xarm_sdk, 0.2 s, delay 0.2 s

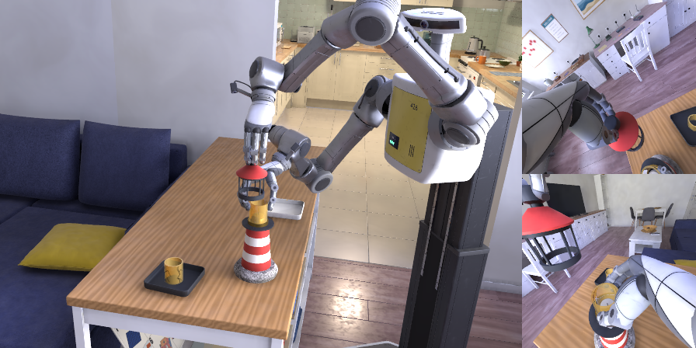R 576 -5 223, 18 62 -76, 96 -29 -1, 47, tips 13 16 134, 26 79 136, 7 80 135, -12 74 132. L 620 77 402, 0 0 -100, -35 -94 0, 23, tips 15 -30 134, 25 -70 135, 6 -69 135, -11 -65 131. Base. Camera 935 1277 829, -26 -90 -36, -97 26 4
right.set_servo_cartesian([576.0, -5.1, 222.7, -179.2, -40.1, 72.9])
right.set_gripper_position(389)
right.move_thumb(12.9, 15.8, 133.9)
right.move_index(25.5, 79.0, 135.7)
right.move_middle(6.6, 80.1, 134.8)
right.move_ring(-11.6, 73.7, 131.6)
left.set_servo_cartesian([619.9, 77.0, 402.2, -179.9, 0.2, -20.2])
left.set_gripper_position(190)
left.move_thumb(15.2, -30.0, 133.7)
left.move_index(24.9, -69.8, 135.2)
left.move_middle(6.2, -68.9, 135.1)
left.move_ring(-11.1, -65.4, 131.4)
base.move(0.0, 0.0, 0.0)

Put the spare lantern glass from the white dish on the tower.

right.set_servo_cartesian([576.2, -4.8, 216.3, -179.3, -40.1, 72.9])
right.set_gripper_position(267)
right.move_thumb(11.9, 33.8, 130.9)
right.move_index(24.4, 67.9, 133.6)
right.move_middle(6.5, 75.5, 133.7)
right.move_ring(-11.6, 73.3, 131.5)
left.set_servo_cartesian([619.9, 77.1, 402.6, -179.9, 0.2, -20.2])
left.set_gripper_position(67)
left.move_thumb(10.2, -48.0, 127.8)
left.move_index(23.4, -57.8, 131.3)
left.move_middle(6.2, -63.2, 133.0)
